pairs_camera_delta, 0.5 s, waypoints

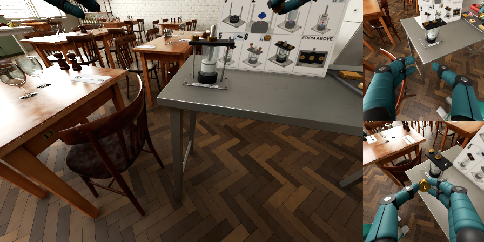R 160 -192 205, -54 10 84, 73 -45 52, 15, tips 0 -17 145, 12 16 146, -12 16 146. L -154 -182 202, 55 8 83, 73 43 -53, 33, tips 0 26 145, 12 -25 146, -12 -24 146. Base. Head 0 40. Camera 1048, 0 -76 -65

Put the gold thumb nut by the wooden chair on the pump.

R: position x=+1 y=+0 z=+0 grip=-14 thumb thumb_x=+0 thumb_y=+11 thumb_z=-4 index index_x=+0 index_y=-9 index_z=-4 middle middle_x=+0 middle_y=-9 middle_z=-4 | L: position x=+1 y=+0 z=-1 rotation rx=+0.1 ry=+0.0 rz=+0.0 | base forward=+100 left=+47 turn_left=-12.5
